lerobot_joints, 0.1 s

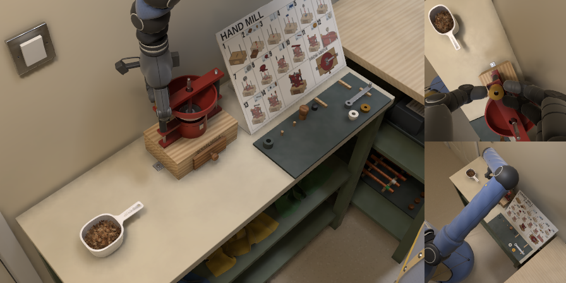R joints 123 16 -141 102 -45 23 -145, 789 -108 216, 0 0 -100, 71 -70 0, 27, tips 0 -26 159, 15 24 160, -15 24 160. Torso joints 709. Base. Camera 243 515 1095, 34 -53 -78, -84 -55 0
{"j1.pos": 123.3, "j2.pos": 16.2, "j3.pos": -140.7, "j4.pos": 101.8, "j5.pos": -45.5, "j6.pos": 23.4, "j7.pos": -145.1, "grip.pos": 18, "thumb_x.pos": 0.0, "thumb_y.pos": -25.7, "thumb_z.pos": 158.7, "index_x.pos": 15.2, "index_y.pos": 23.9, "index_z.pos": 160.2, "middle_x.pos": -15.2, "middle_y.pos": 24.3, "middle_z.pos": 160.2, "t1.pos": 709.3, "forward.pos": 0.0, "left.pos": 0.0, "turn_left.pos": 0.0}

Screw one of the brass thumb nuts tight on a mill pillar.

{"j1.pos": 122.8, "j2.pos": 16.9, "j3.pos": -139.5, "j4.pos": 101.7, "j5.pos": -46.8, "j6.pos": 23.1, "j7.pos": -144.6, "grip.pos": 11, "thumb_x.pos": 0.0, "thumb_y.pos": -20.7, "thumb_z.pos": 158.7, "index_x.pos": 15.2, "index_y.pos": 18.9, "index_z.pos": 160.2, "middle_x.pos": -15.2, "middle_y.pos": 19.2, "middle_z.pos": 160.2, "t1.pos": 708.3, "forward.pos": 0.0, "left.pos": 0.0, "turn_left.pos": 0.0}
